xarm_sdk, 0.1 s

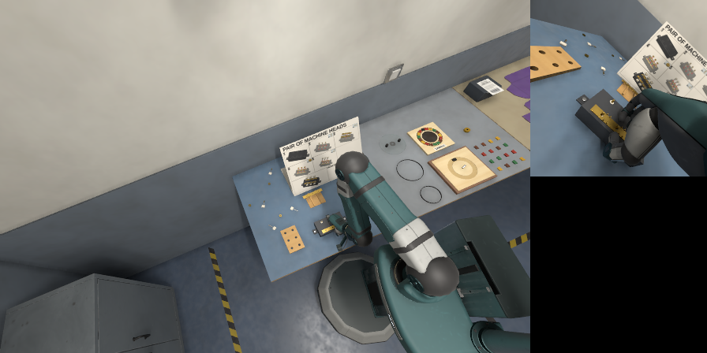R 197 -284 31, 7 -5 -100, 33 -94 7, 14, tips 18 26 107, 17 66 108, 6 44 67. Base. Camera 409 46 1205, 6 -50 -87, -98 12 -13
arm.set_servo_cartesian([197.1, -284.3, 30.8, 176.1, -2.7, 19.5])
arm.set_gripper_position(128)
arm.move_thumb(17.6, 25.6, 107.0)
arm.move_index(17.5, 65.9, 107.6)
arm.move_middle(6.1, 44.3, 67.0)
base.move(0.0, 0.0, 0.0)

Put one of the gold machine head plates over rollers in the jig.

arm.set_servo_cartesian([197.2, -284.3, 30.8, 176.1, -2.6, 19.5])
arm.set_gripper_position(148)
arm.move_thumb(17.1, 24.2, 106.0)
arm.move_index(17.3, 66.6, 107.5)
arm.move_middle(6.1, 44.4, 72.3)
